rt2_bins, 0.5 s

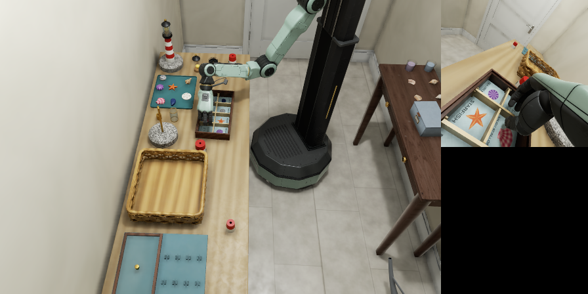R 665 153 54, 4 6 -100, 42 91 7, 22, tips 20 33 149, 30 74 150, 8 74 150, -13 49 79. Base. Camera 1041 1440 1522, -20 -59 -79, -94 33 0

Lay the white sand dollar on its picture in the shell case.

0 128 128 136 128 128 128 209 127 125 129 128 134 130 128 125 126 128 128 128 128 128 128
